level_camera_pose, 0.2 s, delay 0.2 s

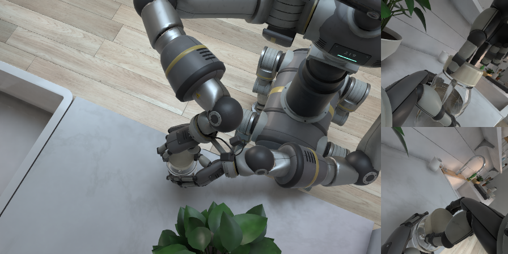R -27 868 282, 0 100 0, -98 0 -17, 55, tips 25 6 104, 17 75 105, 2 73 105, -9 36 47, -18 35 43. L -28 941 286, -79 34 50, 54 0 84, 81, tips 8 8 104, 17 -92 103, 4 -83 108, -11 -84 104, -23 -83 88. Camera 1935, 0 93 38, 100 0 0
R493717320500600500402500483055t500500500i500500500m500500500r500500500l500500500 L493735322421534550554500584081t500500500i500500500m500500500r500500500l500500500

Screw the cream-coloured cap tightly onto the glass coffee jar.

R493717320500600500401500483041t491536492i501479498m502485498 L493735322420534550553500585081t505516491i500488492m499483492r500487494l500490494
